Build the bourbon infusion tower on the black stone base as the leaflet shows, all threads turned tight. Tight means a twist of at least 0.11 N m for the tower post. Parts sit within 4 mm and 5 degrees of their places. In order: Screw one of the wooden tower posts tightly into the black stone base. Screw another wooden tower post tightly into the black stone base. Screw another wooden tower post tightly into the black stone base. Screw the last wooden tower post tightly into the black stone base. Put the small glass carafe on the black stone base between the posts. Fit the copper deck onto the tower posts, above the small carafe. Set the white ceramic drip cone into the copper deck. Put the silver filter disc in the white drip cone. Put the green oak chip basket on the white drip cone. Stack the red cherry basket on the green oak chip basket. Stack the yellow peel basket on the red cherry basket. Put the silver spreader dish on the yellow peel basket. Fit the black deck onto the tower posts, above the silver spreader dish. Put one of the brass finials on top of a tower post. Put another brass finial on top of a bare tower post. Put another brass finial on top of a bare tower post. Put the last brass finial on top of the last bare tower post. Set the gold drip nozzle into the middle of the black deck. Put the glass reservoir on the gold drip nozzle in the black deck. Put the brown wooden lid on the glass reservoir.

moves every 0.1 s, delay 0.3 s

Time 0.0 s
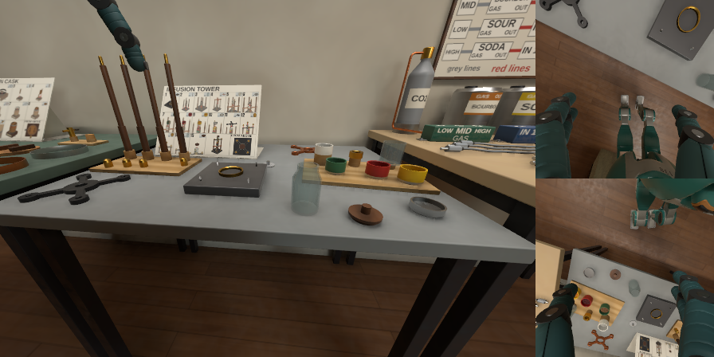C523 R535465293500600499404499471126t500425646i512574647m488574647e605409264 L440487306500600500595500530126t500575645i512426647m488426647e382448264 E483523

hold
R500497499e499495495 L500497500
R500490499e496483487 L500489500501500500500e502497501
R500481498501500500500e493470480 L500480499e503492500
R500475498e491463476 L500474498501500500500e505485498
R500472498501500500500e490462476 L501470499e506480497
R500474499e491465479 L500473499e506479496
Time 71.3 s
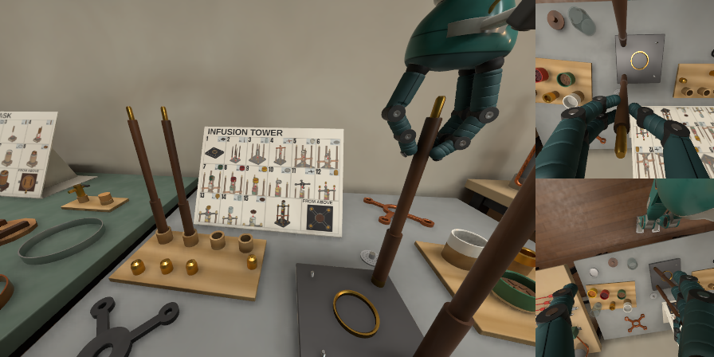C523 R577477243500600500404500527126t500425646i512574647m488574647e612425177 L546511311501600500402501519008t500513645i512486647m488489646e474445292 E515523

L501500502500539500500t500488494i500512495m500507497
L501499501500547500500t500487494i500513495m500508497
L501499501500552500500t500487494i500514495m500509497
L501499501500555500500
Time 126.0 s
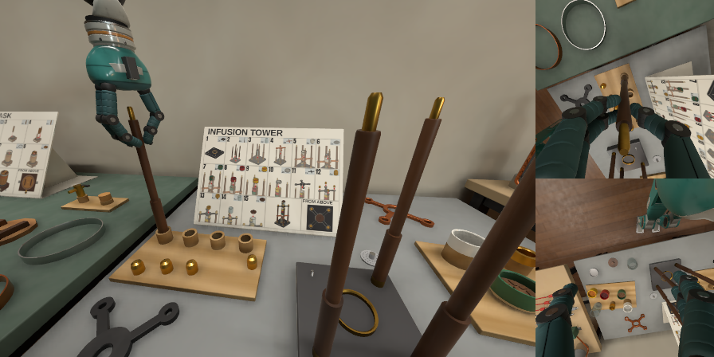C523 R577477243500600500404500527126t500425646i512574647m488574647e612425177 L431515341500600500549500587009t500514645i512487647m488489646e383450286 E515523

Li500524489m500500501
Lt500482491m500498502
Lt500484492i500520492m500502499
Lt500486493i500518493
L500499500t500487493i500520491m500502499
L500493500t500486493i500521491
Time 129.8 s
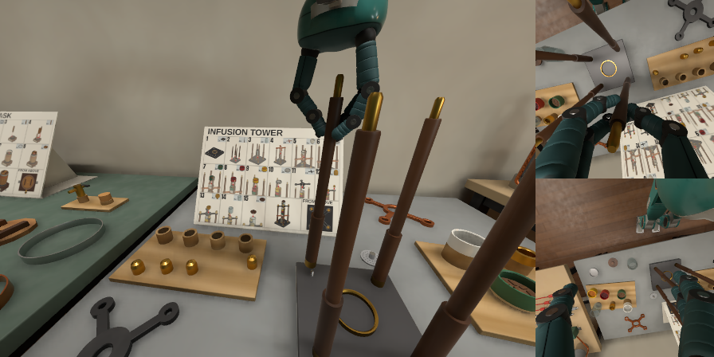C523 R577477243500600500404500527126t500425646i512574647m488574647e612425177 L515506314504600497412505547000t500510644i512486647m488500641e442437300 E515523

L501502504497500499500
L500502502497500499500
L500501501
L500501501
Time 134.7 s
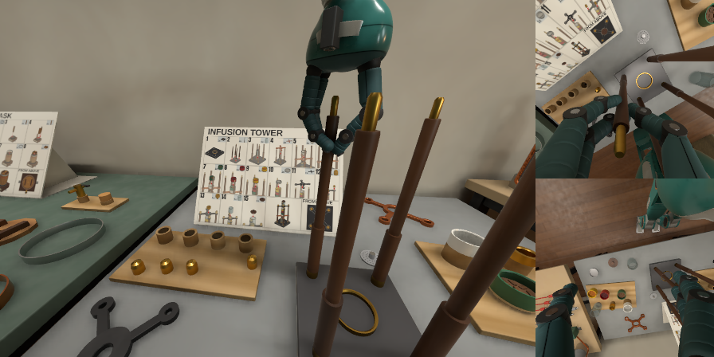C523 R577477243500600500404500527126t500425646i512574647m488574647e612425177 L517511313500600500564499423000t500511645i512488647m488501641e443454305 E515523

L498500501500558500500
L498500502500558500500
L498501502500556501500
L499501501500548501500
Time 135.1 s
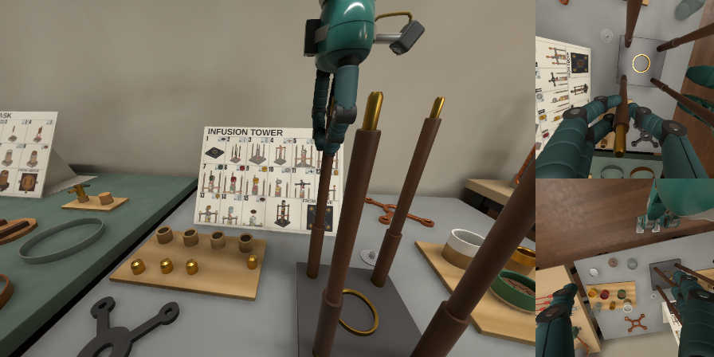C523 R577477243500600500404500527126t500425646i512574647m488574647e612425177 L516511314501600500483500401000t500511645i512488647m488501641e442456305 E515523

L499500501500537500500
L499500500500521500500
hold
hold
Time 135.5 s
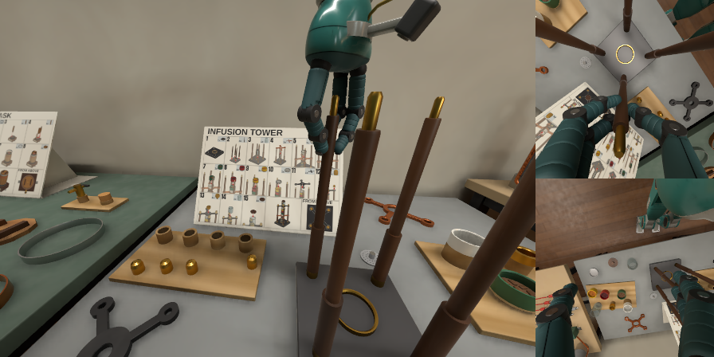C523 R577477243500600500404500527126t500425646i512574647m488574647e612425177 L515511314500600500417500444000t500511645i512488647m488501641e442458306 E515523

L501501500500499500500t500494498i500513495
L503501499500496500500t500498499i500504498m500499500
L503501499500490500500t500501500i500499500
L502501499500483500500t500502500i500498500m500497500
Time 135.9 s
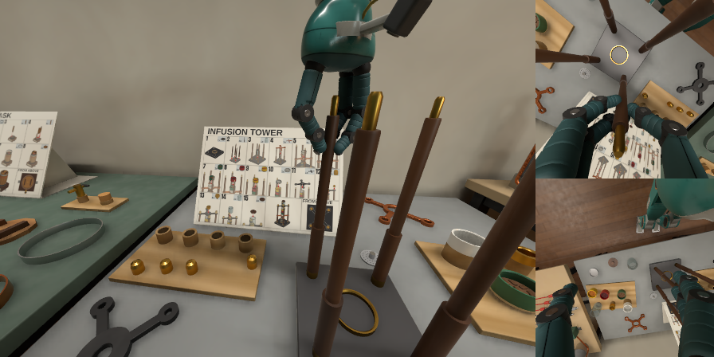C523 R577477243500600500404500527126t500425646i512574647m488574647e612425177 L515511314500600500408500460000t500510645i512487647m488501641e442458306 E515523

L502500499500473500500t500503500i500496500m500495501
L502500499500465500500t500504499i500496500m500494501
L503500498500456500500t500505500i500496500m500487505e501493499
L503499498500448500500i500499500m500482506
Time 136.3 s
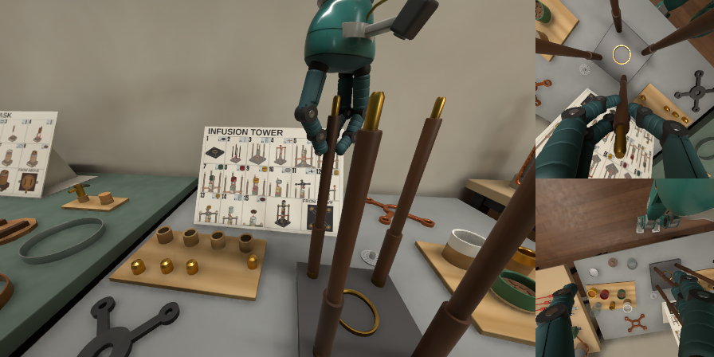C523 R577477243500600500404500527126t500425646i512574647m488574647e612425177 L516511314500600499415500448002t500512645i512486647m488501640e443458306 E515523

L503499499500444499500m500480507
L502500500500444500500m500484504
L501500500500444500500i500501500m500496501
L501500500500444500500m500503499
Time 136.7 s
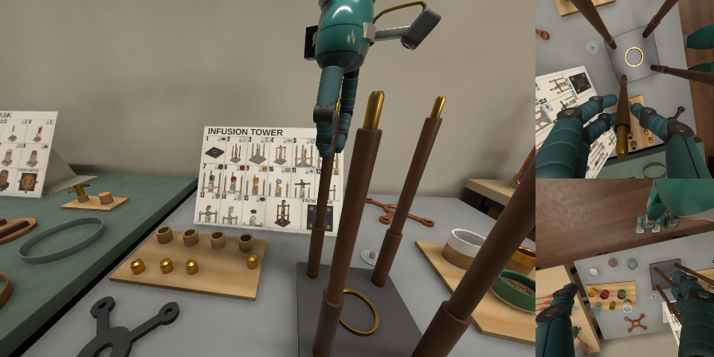C523 R577477243500600500404500527126t500425646i512574647m488574647e612425177 L516511314500600499462499408014t500517645i512482647m488491644e443456305 E515523

L501500500500444500500m500505499
L501500501500445500500
L501500501500445500500m500502500e501492498
L500500501500445500500
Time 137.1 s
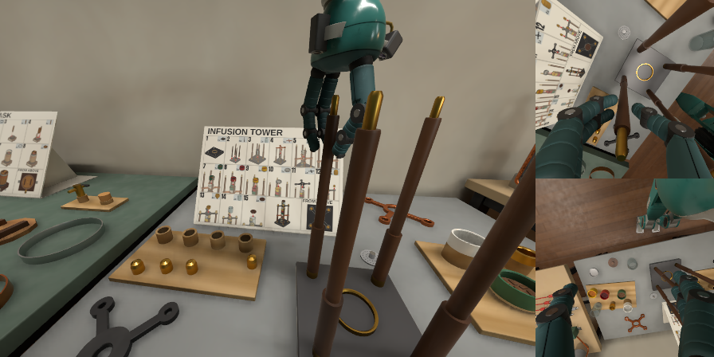C523 R577477243500600500404500527126t500425646i512574647m488574647e612425177 L517511314501600500543499410020t500518645i512483647m488479647e443455305 E515523

L500500501500445500500
L500501501500445500500
L500500501500445500500
L500500501500445500500
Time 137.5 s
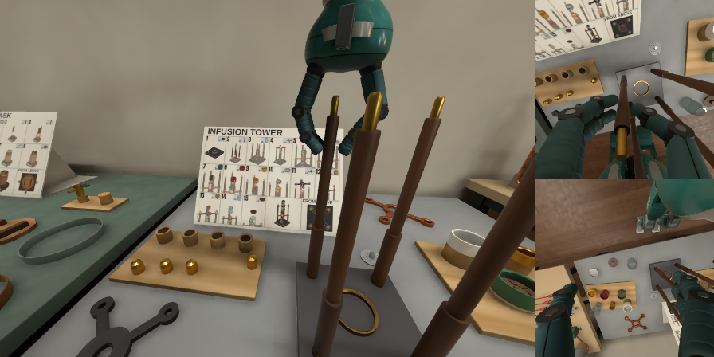C523 R577477243500600500404500526126t500425646i512574647m488574647e612425177 L517511314500600500596500470018t500518645i512483647m488482647e444452304 E515523

L499500500500445500500e500491498
L499500500500445500500
L500499501500445499500
L499500501500445500500
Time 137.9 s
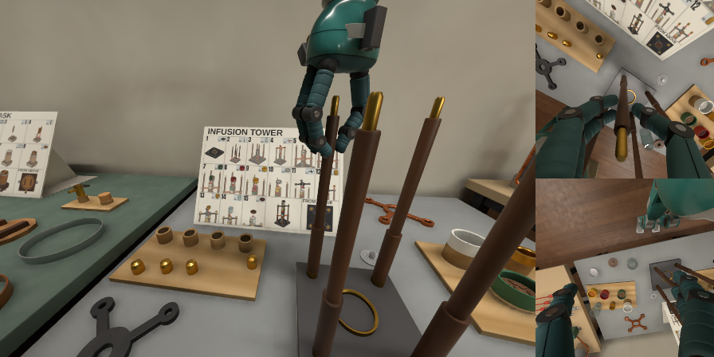C523 R577477243500600500404500527126t500425646i512574647m488574647e612425177 L517511315500600500587500550018t500518645i512483647m488483647e444450304 E515523

L499500500500444500500
L499500499500445500500
L499500500500445500500e501489496
L499500500500444500500
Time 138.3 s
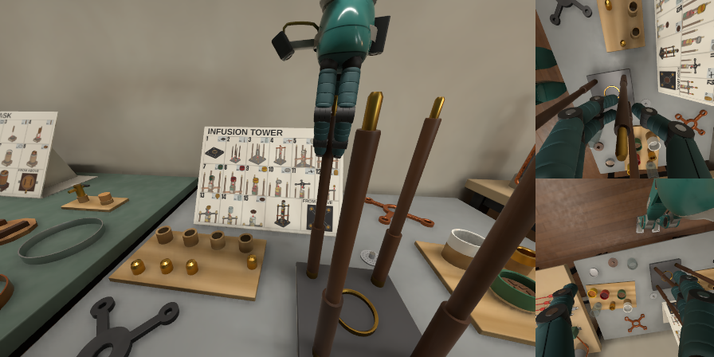C523 R577477243500600500404500527126t500425646i512574647m488574647e612425177 L517511315501600500522500597018t500518645i512483647m488483647e444446303 E515523

L499500499500445499500
L499501499500446499500
L500499500499454500500
L500500500499464500500
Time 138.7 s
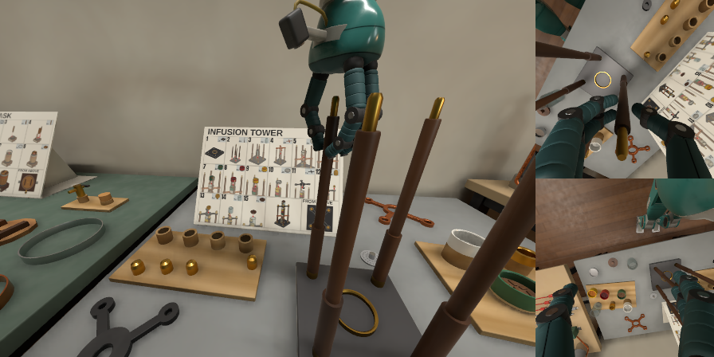C523 R577477243500600500404500526126t500425646i512574647m488574647e612425176 L516511315500600500443500582018t500518645i512483647m488483647e444442302 E515523

L500500500500480500500
hold
L500500500500499500500
hold
